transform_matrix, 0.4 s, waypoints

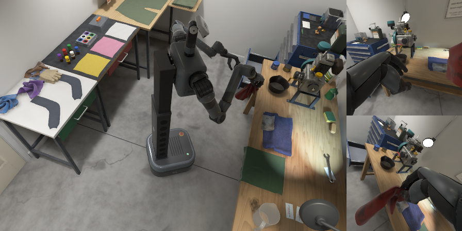R 538 -112 352, 12 2 -99, 99 8 12, 0, tips 15 46 120, 25 59 124, 6 60 124, -13 55 121. L 523 159 271, 15 -56 -81, -98 -1 -17, 30, tips 17 -23 123, 26 -70 125, 6 -70 125, -15 -70 121. Base. Camera -389 -1079 1531, 20 56 -80, 97 -25 6
right matrix: -0.086 0.989 0.122 0.538 0.996 0.085 0.018 -0.112 0.008 0.123 -0.992 0.352; gripper: 0.000; thumb: 0.015 0.046 0.120; index: 0.025 0.059 0.124; middle: 0.006 0.060 0.124; ring: -0.013 0.055 0.121
left matrix: -0.089 -0.985 0.150 0.523 -0.826 -0.011 -0.563 0.159 0.556 -0.174 -0.813 0.271; gripper: 0.030; thumb: 0.017 -0.023 0.123; index: 0.026 -0.070 0.125; middle: 0.006 -0.070 0.125; ring: -0.015 -0.070 0.121
base: 0.000 0.000 0.000

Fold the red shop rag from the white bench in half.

right matrix: -0.086 0.988 0.129 0.536 0.996 0.085 0.015 -0.112 0.004 0.130 -0.992 0.352; thumb: 0.021 0.071 0.106; index: 0.023 0.040 0.116; middle: 0.006 0.051 0.120
left matrix: -0.090 -0.984 0.151 0.521 -0.826 -0.011 -0.563 0.159 0.556 -0.175 -0.813 0.272; gripper: 0.031
base: 0.101 0.000 0.000
